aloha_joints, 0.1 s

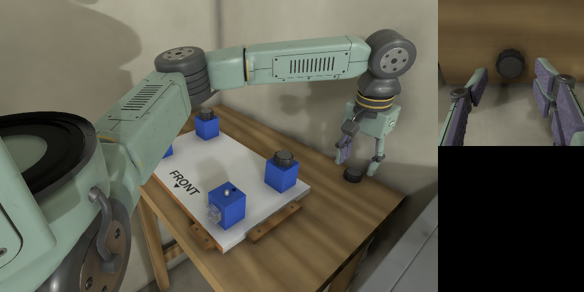R joints -31 96 84 91 89 91 134, 788 -143 51, 12 -3 -99, 24 97 0, 56. Torso joints 592. Base. Camera 214 -207 410, 65 54 -54, 63 -78 -2
[-0.545, 1.679, 1.464, 1.580, 1.548, 1.595, 2.340, 0.47, 0.592, 0.000, 0.000, 0.000]

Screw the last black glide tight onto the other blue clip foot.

[-0.548, 1.668, 1.474, 1.589, 1.559, 1.583, 2.334, 0.47, 0.592, 0.000, 0.000, 0.000]
